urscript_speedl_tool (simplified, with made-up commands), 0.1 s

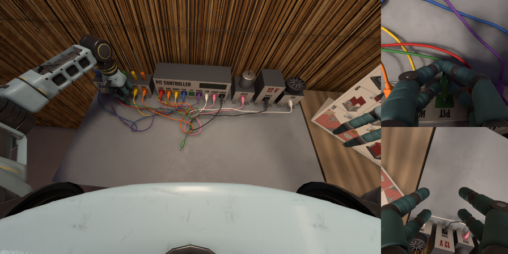R 421 328 146, 0 100 0, -95 0 -30, 40, tips 18 -28 131, 19 28 131, -19 28 131, -19 -29 131. L -303 504 417, -1 100 -5, -99 0 13, 0, tips 18 3 130, 19 -5 133, -19 -11 131, -19 10 131. Base. Head 0 63. Camera 542, 0 89 45, 100 0 0

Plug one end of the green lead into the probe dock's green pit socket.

right: speedl(in_tool([0.004, 0.003, -0.002, 0.00, 0.00, 0.00]), a=5)
right: rq_move(163)
right: set_thumb([0.000, 0.000, 0.000])
right: set_index([0.000, 0.000, 0.000])
right: set_middle([0.000, 0.000, 0.000])
right: set_ring([0.000, 0.000, 0.000])
left: speedl(in_tool([-0.018, 0.002, -0.002, 0.00, 0.00, 0.00]), a=5)
left: rq_move(255)
left: set_thumb([0.000, 0.000, 0.000])
left: set_index([0.000, 0.000, 0.000])
left: set_middle([0.000, 0.000, 0.000])
left: set_ring([0.000, 0.000, 0.000])
set_base([0.000, 0.000, 0.00])
set_head([0.00, 0.00])
